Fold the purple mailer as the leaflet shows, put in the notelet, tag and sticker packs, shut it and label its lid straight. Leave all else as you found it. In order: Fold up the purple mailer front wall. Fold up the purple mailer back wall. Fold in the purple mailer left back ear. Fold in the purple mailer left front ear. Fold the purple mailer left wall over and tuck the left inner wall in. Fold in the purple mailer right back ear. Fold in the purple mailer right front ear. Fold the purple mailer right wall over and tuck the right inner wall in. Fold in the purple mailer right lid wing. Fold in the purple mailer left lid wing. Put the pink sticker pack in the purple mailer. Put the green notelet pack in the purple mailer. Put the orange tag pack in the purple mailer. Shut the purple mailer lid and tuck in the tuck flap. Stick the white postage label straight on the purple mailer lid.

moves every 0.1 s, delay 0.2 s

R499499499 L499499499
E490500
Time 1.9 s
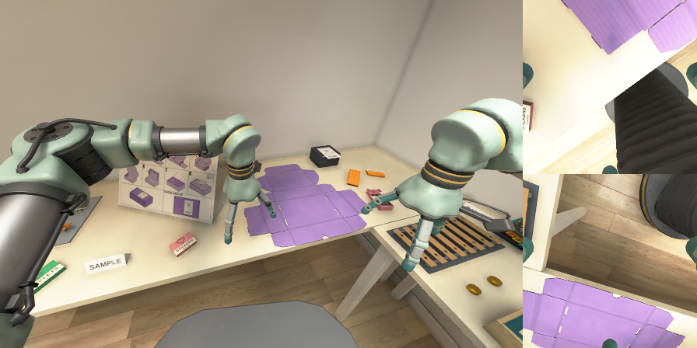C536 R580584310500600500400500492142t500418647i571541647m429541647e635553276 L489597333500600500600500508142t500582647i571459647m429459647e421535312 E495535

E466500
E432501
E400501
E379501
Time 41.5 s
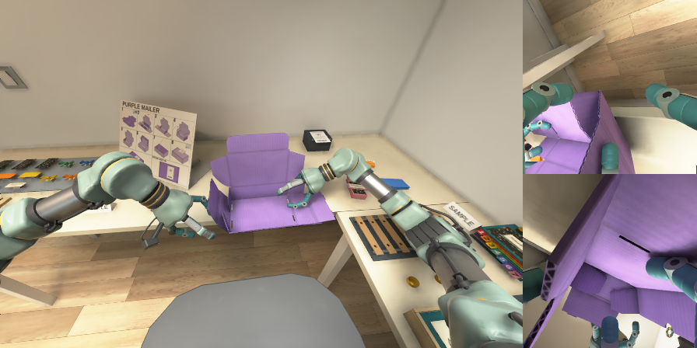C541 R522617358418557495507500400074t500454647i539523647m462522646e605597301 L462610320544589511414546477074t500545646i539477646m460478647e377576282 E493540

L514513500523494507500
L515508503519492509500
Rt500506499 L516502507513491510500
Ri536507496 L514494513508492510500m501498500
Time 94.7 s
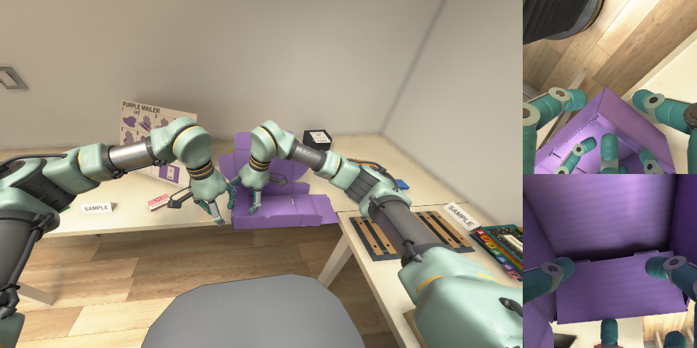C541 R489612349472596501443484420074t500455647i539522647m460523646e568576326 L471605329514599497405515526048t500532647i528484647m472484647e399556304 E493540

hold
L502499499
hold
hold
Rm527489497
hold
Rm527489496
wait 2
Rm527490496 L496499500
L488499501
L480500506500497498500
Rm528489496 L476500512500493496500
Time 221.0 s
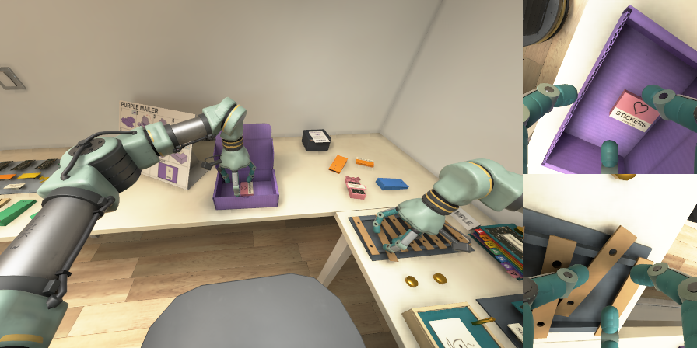C541 R592619314469595497405469506044t500470646i526515647m474515647e643556253 L481604358500600500411501545067t500541647i536479647m464479646e425551314 E493540

R498508502
R498504506
R497500509
R497499511
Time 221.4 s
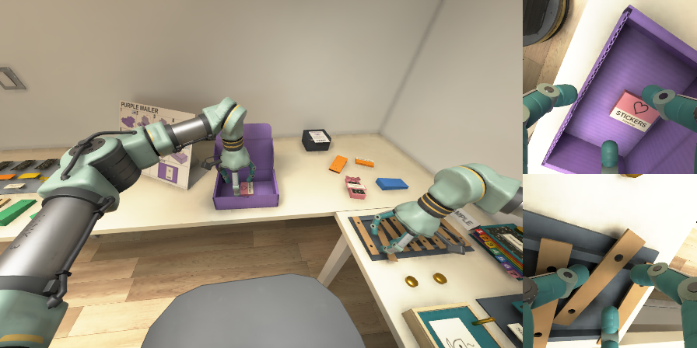C541 R592622315469595497405469506044t500470646i526515647m474515647e643556254 L481604358500600500411500545067t500541647i536479647m464479646e425551314 E493540

R496499511
R497499511
R497499510
R497498510
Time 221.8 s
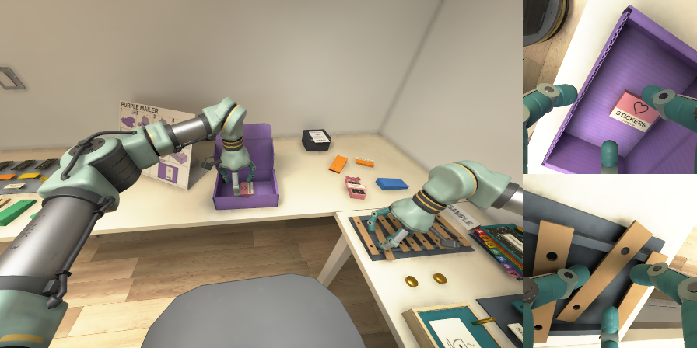C541 R591622318469595497405469506044t500470646i526515647m474515647e642555258 L481604358500600500411501545067t500541647i536479647m464479646e426551314 E493540

R498493506t500499501
R499487502
R499484492
R498485482
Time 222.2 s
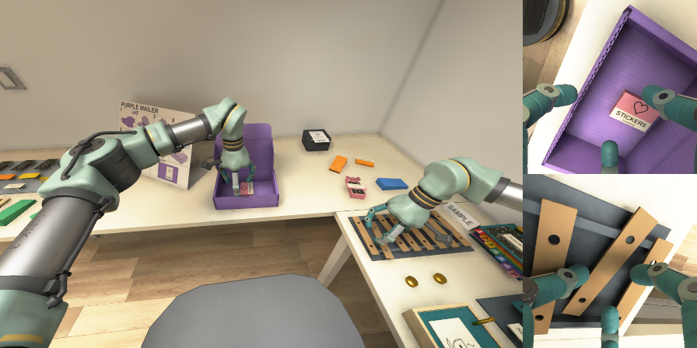C541 R591621321469595497405469506044t500469647i526515647m474515647e641555260 L481604358500600500411501545067t500541647i536479647m464479646e426551314 E493540

R497489472
R495493465
R494496461
R493497459
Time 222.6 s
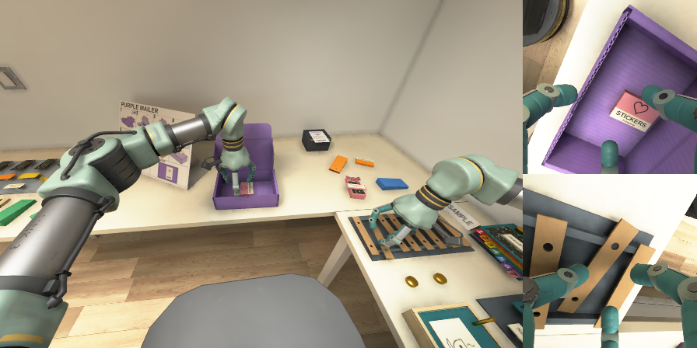C541 R590617314469595497405469506044t500469647i526515647m474515647e643556254 L481604358500600500411501545067t500541647i536479647m464479646e426551314 E493540

R493497462
R494498466t500500499e501510475
R496498477
R497498487
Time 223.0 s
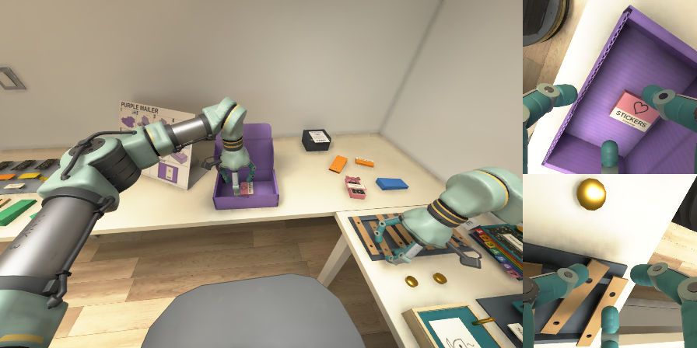C541 R588617303469595497405470506044t500469647i526515647m474515647e644558245 L481604358500600500411501545067t500541647i536479647m464479646e426551315 E493540

hold
hold
hold
hold
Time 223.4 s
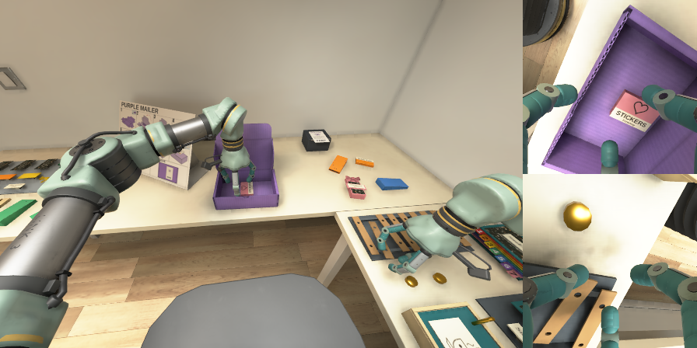C541 R588617300469595497405469506044t500469646i526515647m474515647e644560242 L481604358500600500411501545067t500541647i536479647m464479646e426551314 E493540

R500499503502500494500
R500500508505501488500
R499500513507501482500
R499500515508501480500
R499500516508501478500
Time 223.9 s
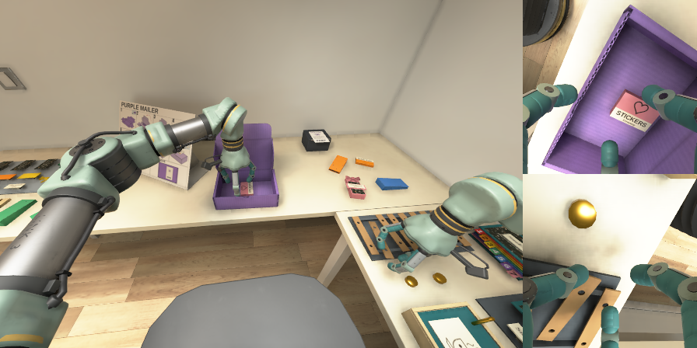C541 R588617302478598501403478506044t500469646i526515647m474515647e644558246 L481604358500600500411500545067t500541647i536479647m464479646e425551315 E493540

R499500516508501479500
R499502515508501480500
R499505512507501484500
R499508508505500489500
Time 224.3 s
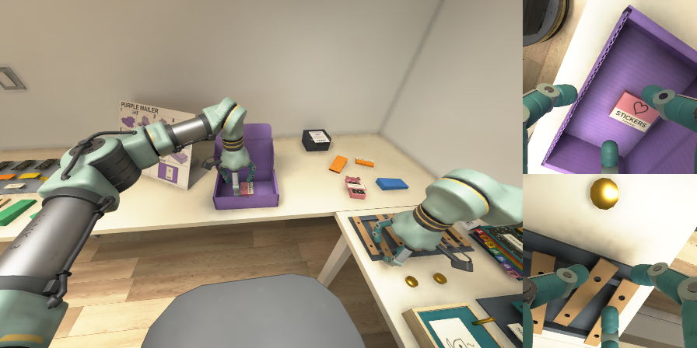C541 R589618307501600509400500506044t500469646i526515647m474515647e642555257 L481604358500600500411500545067t500541647i536479647m464479646e426551314 E493540

R500510504
R504508501501500497500
R508504500
R512501500
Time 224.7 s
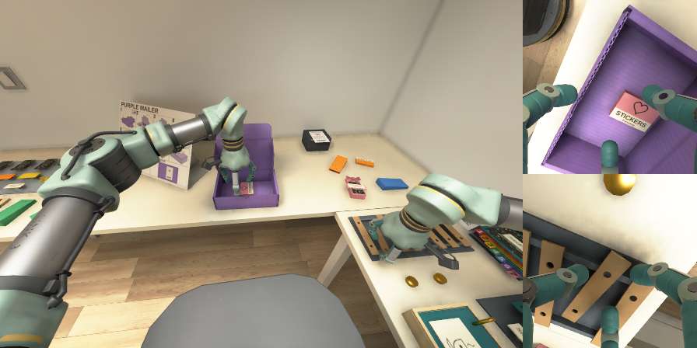C541 R590621310510599512401510506044t500469646i526515647m474515647e641554262 L481604358500600500411501545067t500541647i536479647m464479646e426551314 E493540

R512499500
R509495498
R505491496
R505490494
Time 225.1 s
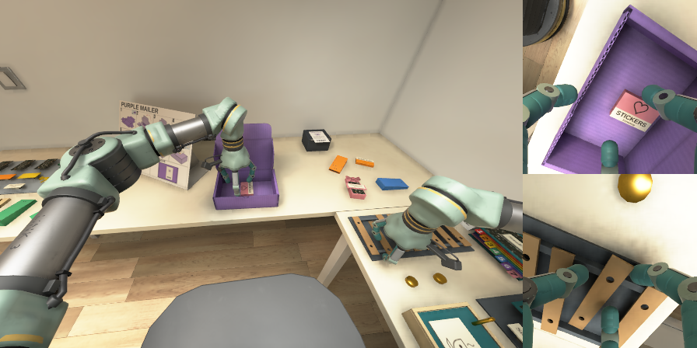C541 R593621310511599512401510507044t500469646i526515647m474515647e642555259 L481604358500600500411500545067t500541647i536479647m464479646e426551314 E493540

R508491493
R512493494
R513494494
R510496496
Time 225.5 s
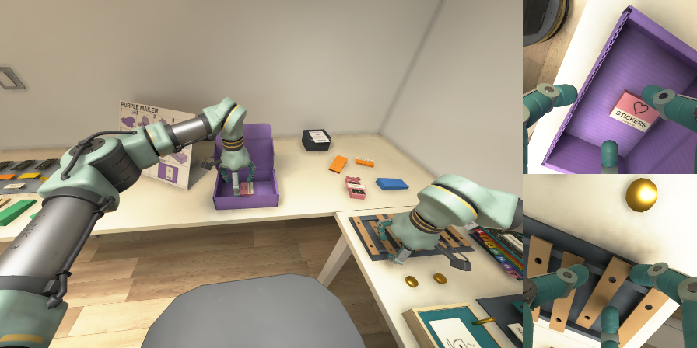C541 R596619308511599512401510507044t500469646i526515647m474515647e643556255 L481604358500600500411501545067t500541647i536479647m464479646e426551314 E493540

hold
hold
hold
hold
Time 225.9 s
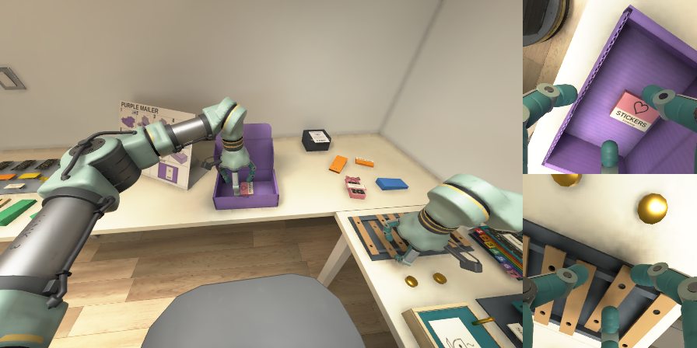C541 R598618308511599513401510507044t500469646i526515647m474515647e643556252 L481604358500600500411501545067t500541647i536479647m464479646e426551314 E493540

R503501499504499504500
R505503498508499507500
R505505498508499507500
R503505498
R501504499
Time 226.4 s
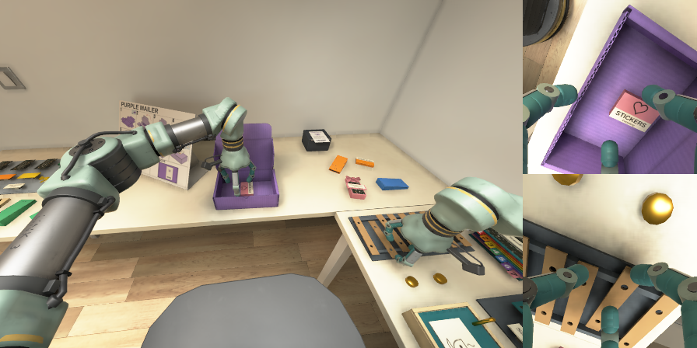C541 R599619307506598518400505506044t500469646i526515647m474515647e644558245 L481604358500600500411501545067t500541647i536479647m464479646e426551314 E493540

R499503500
R499501502
R499500504
R499500506
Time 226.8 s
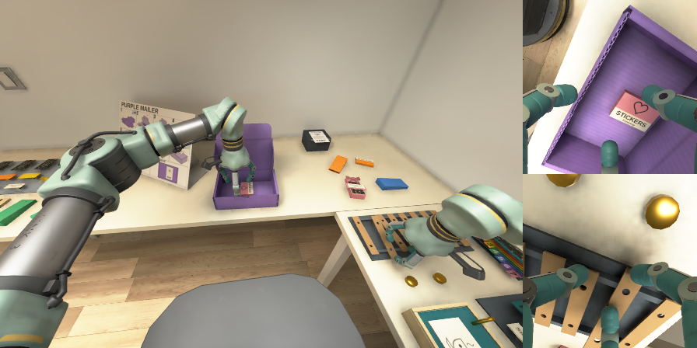C541 R599621308504598520400503506044t500469646i526514646m474515646e644559244 L481604358500600500411501545067t500541647i536479647m464479646e426551315 E493540

R499500508
R499499505
R499499502i499502501m498501501
R500501499m497501501
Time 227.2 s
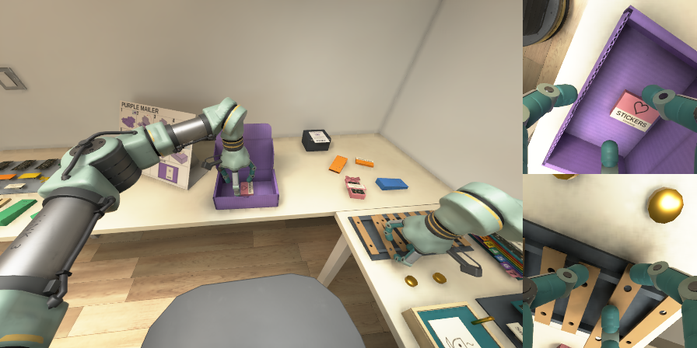C541 R599620310504598520400503506043t500469646i526514646m476515646e644558246 L481604359500600500411500545067t500541647i536479647m464479646e426551315 E493540

R500502498
R500503499m497501501
R500503501i501502502
R499503504i502502502m498501502
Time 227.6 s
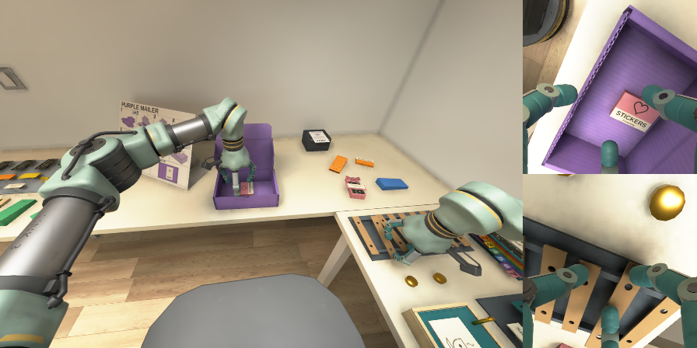C541 R599620310504598520400502506043t500469646i524515646m474515646e644558245 L481604359500600500411501545067t500541647i536479647m464479646e426551315 E493540

R499502505i503502502
R499500502i503503502 L500499500
R499496497499500500500i503504502
R495488494496499500500i503504502
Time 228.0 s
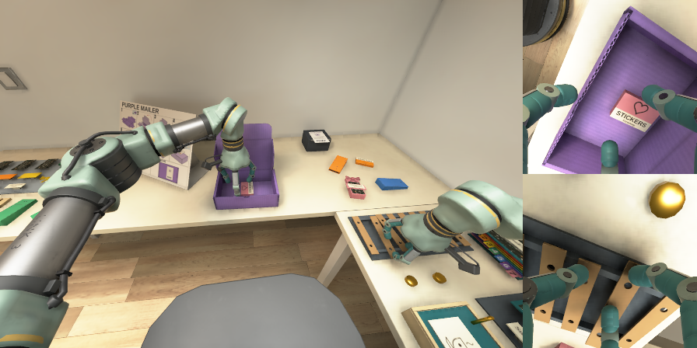C541 R599620311503598520400502506043t500469646i525514646m474515647e644558247 L481604359500600500411501545067t500541647i536479647m464479646e426551315 E493540

R489479493492498501500m498500500
R484471493489497501500i501500500m500500499
R482469493487497502500i499498499m501499498
R483471493487497502500m502500499
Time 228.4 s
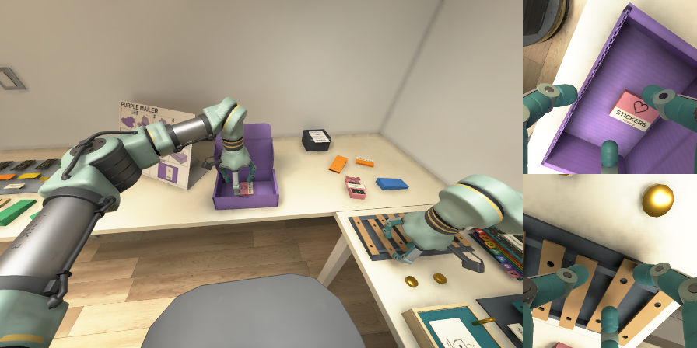C541 R597616308502599513400502504047t500469646i527517648m472516648e643557249 L481604358500600500411500545067t500541647i536479647m464479646e426551315 E493540

R485475494489497501500
R490483496493498501500
R494490497
hold
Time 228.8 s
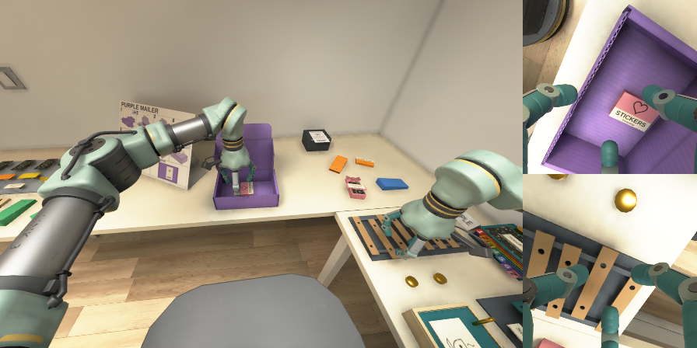C541 R592608307500600501400500501045t500469646i526515647m474516647e642554257 L481604358500600500411501545067t500541647i536479647m464479646e426551314 E493540

R499497498499500500500
R499498499
hold
R499497499 L498499498
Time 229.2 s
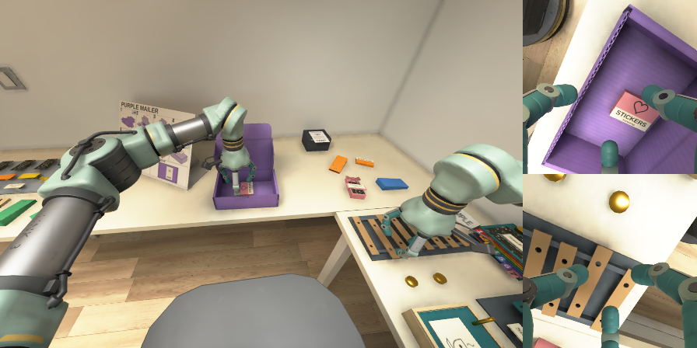C541 R592607306500600500400500501045t500469646i526515647m474516647e642553257 L481604358500600500411500545067t500541647i536479647m464479646e426551315 E493540

R499491499 L492499494500501500500
R499483499 L484498488500502500500
R499478499 L472497479500504500500
R499477499 L462496471500506500500
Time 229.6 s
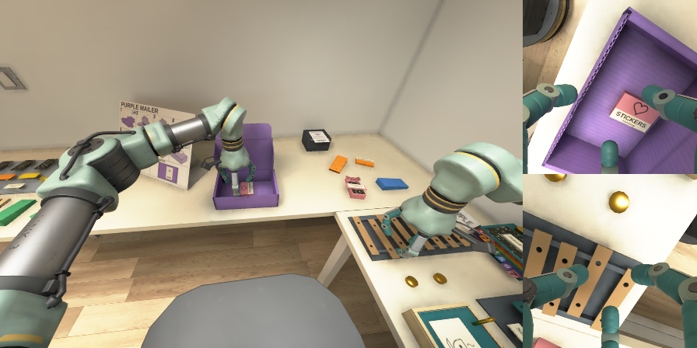C541 R592606306500600500400500501045t500469646i526515647m474516647e642553258 L479604357500600500411500546067t500541647i536479647m464479646e423551314 E493540

R499483499 L454495466500507500500
R499489499 L449495462500508500500
L447495460500508500500
L447496460500508500500
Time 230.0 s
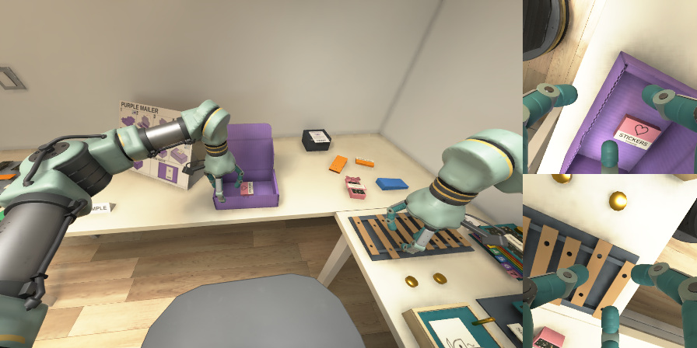C541 R592600306500600500400500501045t500469646i526515647m474516647e642552258 L467603348500600500414500552067t500541647i536479647m464479646e409551309 E493540

L448496461500508500500
L452496464499508500500
L460496469499507500500
L469497476
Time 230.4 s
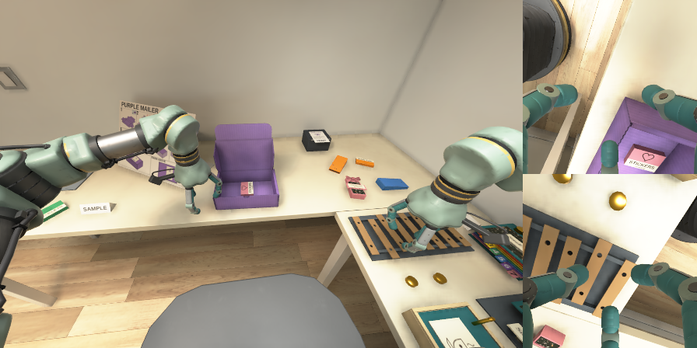C541 R592600306500600500400500501045t500469646i526515647m474516647e642552259 L451602337500600501419500559067t500541647i536479647m464479646e392550299 E493540

L481498485
hold
L496499497500501501500
hold
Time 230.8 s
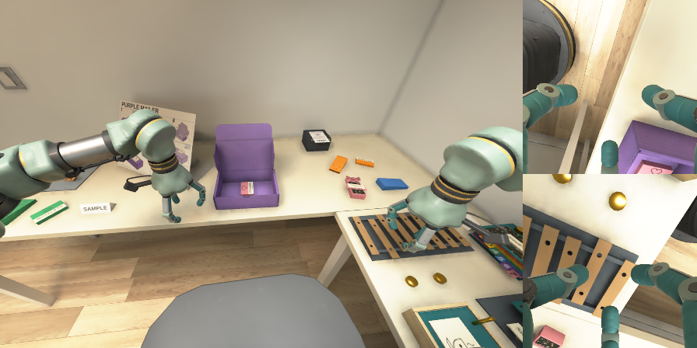C541 R592600307500600500400500501045t500469646i526515647m474516647e642552259 L443602331501600500421500562067t500541647i536479647m464479646e384550293 E493540

hold
hold
B503500502
B511499505
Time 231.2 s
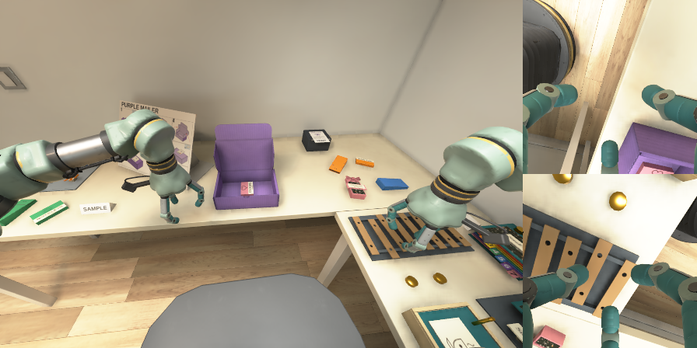C541 R592600307500600500400500501045t500469646i526515647m474516647e642552259 L443602331500600500422500562067t500541647i536479647m464479646e384549293 E493540

L499499500 B523498510
B534497516
B544496520
B550495523
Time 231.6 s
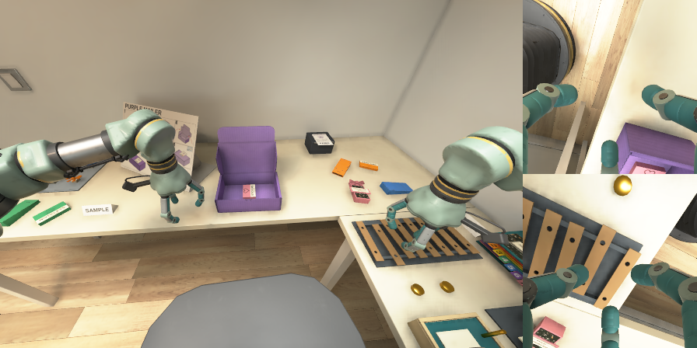C541 R592600308500600500400500501045t500469646i526515647m474516647e642552261 L443601332500600500422499563067t500541647i536479647m464479646e384550295 E493540

B552495524
B550496523
B546496521
B539497518
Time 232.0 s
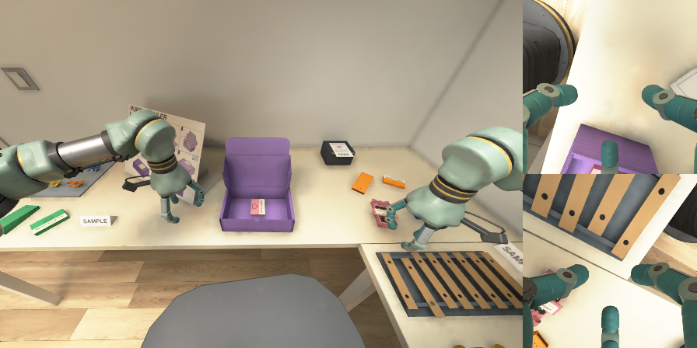C541 R592600306500600499400500501045t500469646i526515647m474516647e642552258 L443602331500600500422500562067t500541647i536479647m464479646e384549292 E493540

B530497514
B518498509
hold
hold
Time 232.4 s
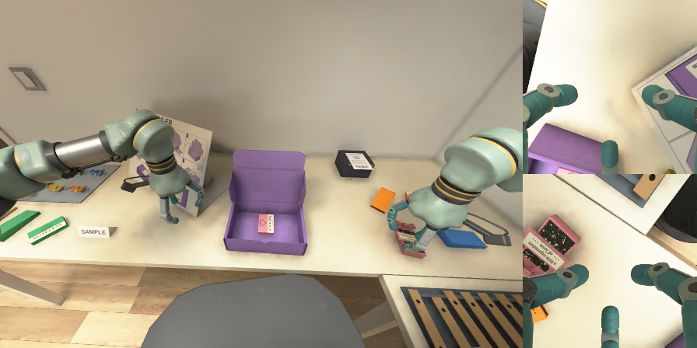C541 R592600305500600499400500501045t500469646i526515647m474516647e642552256 L443602330500600500422500562067t500541647i536479647m464479646e384549291 E493540

hold
hold
hold
hold
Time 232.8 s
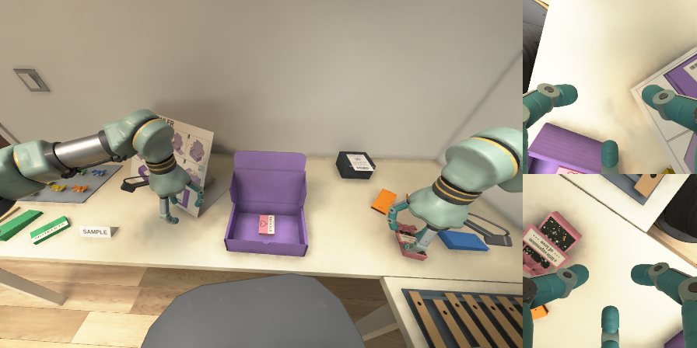C541 R592600307500600500400500501045t500469646i526515647m474516647e642552259 L443601331500600500422499562067t500541647i536479647m464479646e384549294 E493540

hold
hold
L489499497500501500500t500502500i501499500m499499500
L477500498500503500500t500510500i509495500m491495500
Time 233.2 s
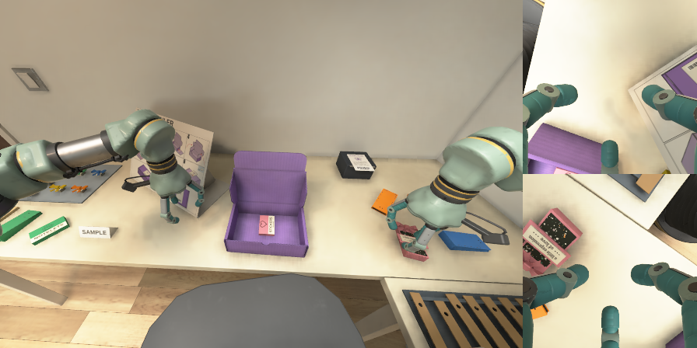C541 R592600306500600499400500501045t500469646i526515647m474516647e642552258 L443602331500600500422500562067t500541647i536479647m464479646e384549293 E493540

L459501498500505500500t500518500i515491500m485491500
L444501498500507500500
L433501496500508500500
L428501496500509500500
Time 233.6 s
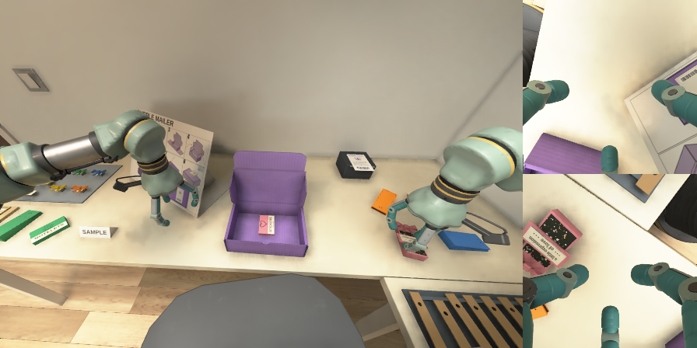C541 R592600307500600500400500501045t500469646i526515647m474516647e642552258 L433602331500600500425500566096t500557647i548472647m452472647e379549288 E493540

L426502496500509500500
L426502496500509500500m499500500
L425502496500509500500
L425502496500509500500
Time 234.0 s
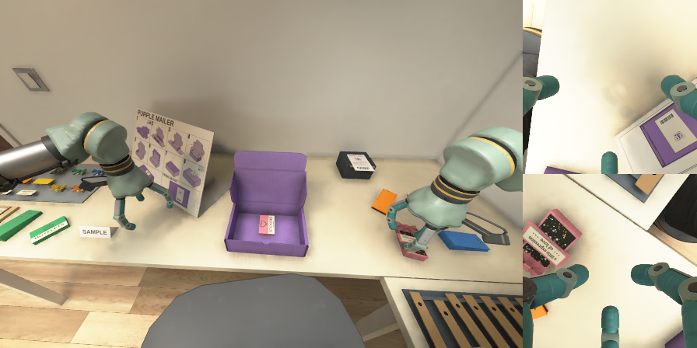C541 R592600307500600500400500501045t500469646i526515647m474516647e642552259 L411603331500600500431500573102t500559647i551470647m449470646e369548275 E493540

L425502496500509500500
L425502496500509500500
L425502496501510500500
L426501496501510501500
